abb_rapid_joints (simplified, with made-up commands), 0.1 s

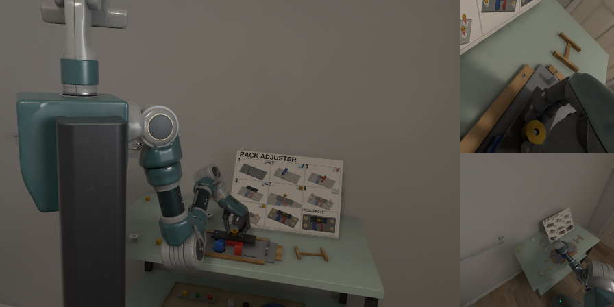R joints -6 11 42 113 -25 -106 72, 241 -524 905, 1 0 -100, -51 -86 0, 20, tips 13 25 124, 24 58 125, 7 62 126, -10 43 56, -22 42 51. Torso joints 815. Base. Camera -828 109 1478, 85 -47 -23, -47 -88 7
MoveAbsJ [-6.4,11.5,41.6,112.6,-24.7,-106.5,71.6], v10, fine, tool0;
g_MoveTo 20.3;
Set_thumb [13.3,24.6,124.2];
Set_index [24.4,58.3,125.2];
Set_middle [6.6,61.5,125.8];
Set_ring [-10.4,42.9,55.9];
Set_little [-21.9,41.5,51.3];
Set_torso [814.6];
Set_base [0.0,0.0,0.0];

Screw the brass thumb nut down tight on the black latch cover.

MoveAbsJ [5.3,9.3,45.1,105.2,-38.4,-115.1,81.3], v500, fine, tool0;
g_MoveTo 5.3;
Set_thumb [15.1,45.0,119.1];
Set_index [22.5,50.8,122.4];
Set_middle [6.0,50.7,121.2];
Set_ring [-9.8,42.4,55.8];
Set_little [-21.4,41.1,51.6];
Set_base [0.1,0.1,0.0];
